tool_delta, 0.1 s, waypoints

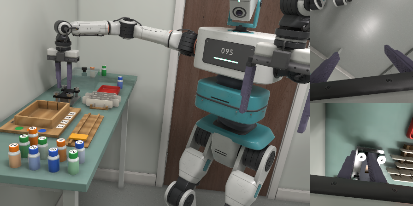R -381 394 1212, 0 100 0, 100 0 -2, 33. L 298 229 603, 0 100 0, 74 0 -67, 128. Base. Camera 457, 3 34 94, 100 -9 0

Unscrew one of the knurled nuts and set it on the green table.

R500500500500500533467 L500500499 B500500500
